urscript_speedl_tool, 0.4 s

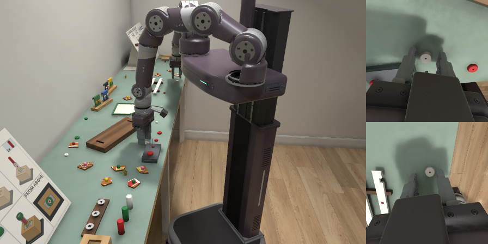R -34 639 1874, -3 98 20, 99 0 15, 36. L -154 657 1110, 0 100 0, 40 0 92, 41. Base. Camera 678, 0 46 89, 100 -1 0

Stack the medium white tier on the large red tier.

speedl(in_tool([0.000, 0.000, 0.000, 0.00, 0.00, 0.00]), a=5) # right
rq_move(156) # right
speedl(in_tool([0.000, -0.001, 0.022, -0.02, 0.00, -0.03]), a=5) # left
rq_move(253) # left
set_base([0.000, 0.000, 0.000])
